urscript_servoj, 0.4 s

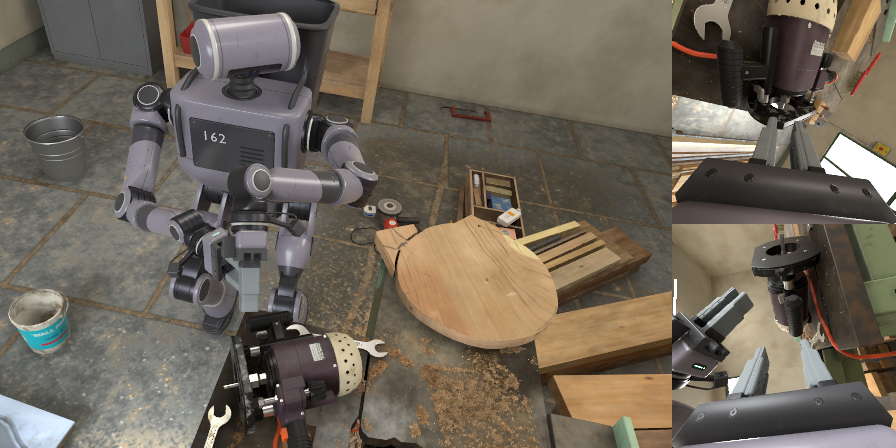R joints 55 -6 -48 78 -140 28 90, 568 180 86, 55 84 -1, 0 -1 -100, 45. L joints 101 21 -73 63 -128 87 151, 677 211 152, 69 19 -70, 63 32 71, 22. Torso joints 206. Camera 1212 387 830, -75 -7 -65, -17 98 10
servoj([0.9672, -0.0960, -0.8422, 1.3582, -2.4400, 0.4824, 1.5705]) # right
rq_move(134) # right
servoj([1.7585, 0.3632, -1.2719, 1.1007, -2.2381, 1.5144, 2.6282]) # left
rq_move(196) # left
set_torso([0.206])

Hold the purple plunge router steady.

halt
